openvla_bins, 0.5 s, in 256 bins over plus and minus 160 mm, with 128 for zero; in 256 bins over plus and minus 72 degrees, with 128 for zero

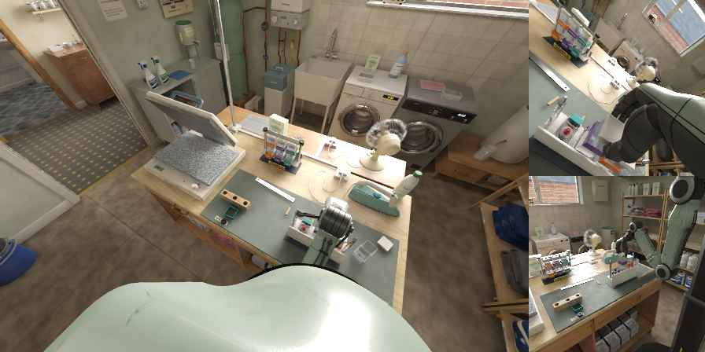R 247 174 737, 8 64 77, 49 -70 53, 50, tips 18 16 149, 31 85 150, 9 85 150, -14 51 68. Base. Camera 944, 0 -63 -78

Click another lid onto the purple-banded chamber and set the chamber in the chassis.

128 141 144 128 128 128 78 128 128 128 128 128 128 128 128 128 128 128 128 128 128 128
